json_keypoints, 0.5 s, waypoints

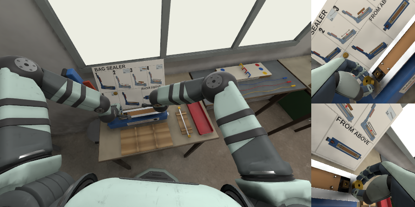R 523 -6 104, 0 1 -100, 97 -26 -1, 17, tips 13 24 104, 20 53 105, 6 54 105, -8 34 49. L 456 237 104, -1 0 -100, -97 -23 1, 17, tips 13 -25 104, 20 -54 105, 4 -54 104, -9 -35 48. Base. Head 4 57. Camera 125 6 756, 54 4 -84, 7 -100 0
{"right": {"points": [523.0, -7.3, 224.5, 504.5, -1.6, 104.6, 540.5, -11.3, 104.4], "thumb": [13.0, 23.5, 104.1], "index": [20.2, 52.9, 105.1], "middle": [5.5, 54.0, 104.8], "ring": [-8.3, 34.1, 48.9]}, "left": {"points": [456.9, 237.1, 223.8, 438.1, 232.8, 104.0, 473.8, 241.0, 103.7], "thumb": [12.9, -25.0, 103.9], "index": [19.8, -54.4, 104.8], "middle": [4.4, -54.1, 104.1], "ring": [-8.6, -35.0, 48.2]}, "base": [0.0, 0.0, 0.000], "head": [0.069, 0.994]}

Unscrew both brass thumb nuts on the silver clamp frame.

{"right": {"points": [523.5, -7.7, 224.4, 511.4, -7.6, 104.5, 533.9, -6.3, 104.4], "thumb": [15.0, 40.5, 99.1], "index": [18.9, 45.3, 102.8], "middle": [5.2, 46.2, 101.8], "ring": [-8.3, 35.8, 46.7]}, "left": {"points": [458.0, 238.1, 223.3, 447.8, 232.0, 103.4, 466.4, 243.3, 103.3], "thumb": [15.1, -47.0, 95.2], "index": [18.1, -43.8, 101.5], "middle": [4.4, -44.7, 100.2], "ring": [-8.6, -34.8, 48.3]}}
